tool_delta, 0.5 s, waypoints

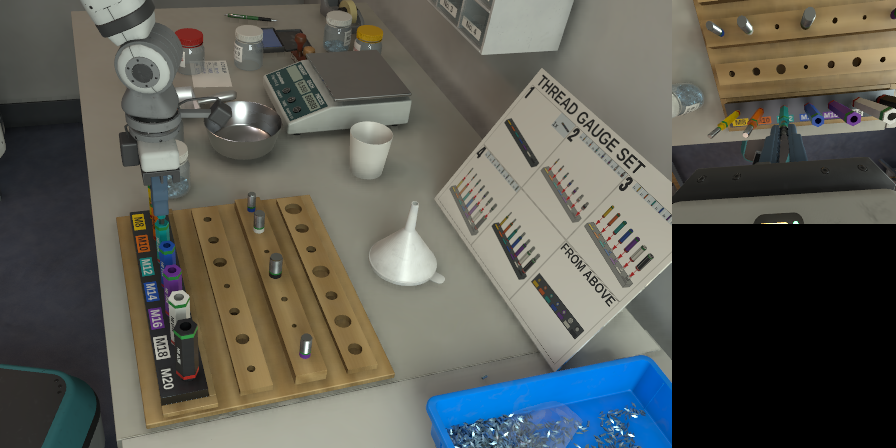R -186 631 787, 0 100 0, 31 0 -95, 11. Base. Camera 782, 7 63 77, 99 -10 0

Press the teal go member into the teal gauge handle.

R500500514500500501489 B500500500
